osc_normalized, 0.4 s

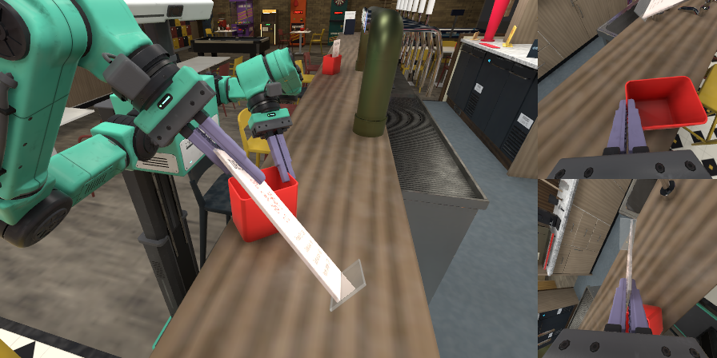R 413 -383 1409, 67 8 -74, -65 -41 -64, 3. L 420 -187 1292, 44 -51 -73, -76 -65 0, 2. Camera 512 -647 1588, -23 81 -54, 96 27 -2

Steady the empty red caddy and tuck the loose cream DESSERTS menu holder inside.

[-0.011, 0.153, 0.194, 0.404, 0.165, -0.405, 1.00, 0.000, 0.000, 0.000, 0.000, 0.000, 0.000, 1.00]
